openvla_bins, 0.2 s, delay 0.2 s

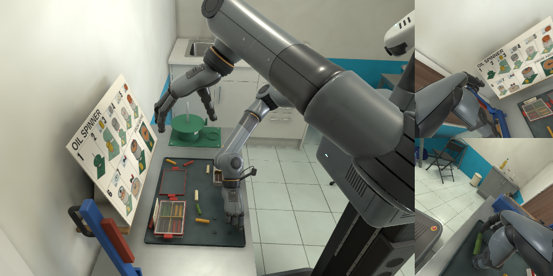R 102 307 972, -3 82 57, 6 57 -82, 33, tips 17 11 124, 26 79 125, 6 44 73, -13 40 65. L -45 -46 605, -3 81 59, 98 -8 16, 96, tips 17 13 122, 29 -106 123, 6 -107 125, -18 -107 121. Camera 859, 3 -81 -59

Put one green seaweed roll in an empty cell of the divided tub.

121 102 155 127 133 132 83 128 128 128 128 128 128 128 128 128 128 128 128 128 128 128 128 128 128 255 128 128 128 128 128 128 128 128 128 128 128 128
